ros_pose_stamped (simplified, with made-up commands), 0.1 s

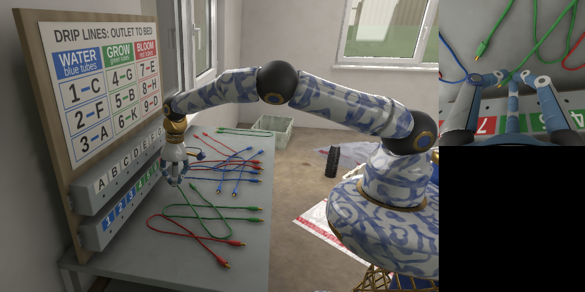R 611 -279 51, 7 -2 -100, 86 51 5, 6, tips 0 -15 146, 7 6 145, -5 7 143. Base. Camera 608 530 529, -16 -90 -40, -98 18 0
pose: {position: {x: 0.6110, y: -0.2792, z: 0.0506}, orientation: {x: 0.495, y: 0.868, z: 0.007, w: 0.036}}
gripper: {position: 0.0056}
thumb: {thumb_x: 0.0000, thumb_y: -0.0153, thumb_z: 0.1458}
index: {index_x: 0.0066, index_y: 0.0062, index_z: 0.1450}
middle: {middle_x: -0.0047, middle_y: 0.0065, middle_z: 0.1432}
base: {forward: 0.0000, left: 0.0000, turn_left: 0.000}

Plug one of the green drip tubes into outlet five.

pose: {position: {x: 0.6098, y: -0.2757, z: 0.0598}, orientation: {x: 0.466, y: 0.884, z: 0.004, w: 0.039}}
gripper: {position: 0.0000}
thumb: {thumb_x: 0.0000, thumb_y: -0.0017, thumb_z: 0.1393}
index: {index_x: -0.0075, index_y: -0.0046, index_z: 0.1348}
middle: {middle_x: 0.0045, middle_y: -0.0030, middle_z: 0.1356}
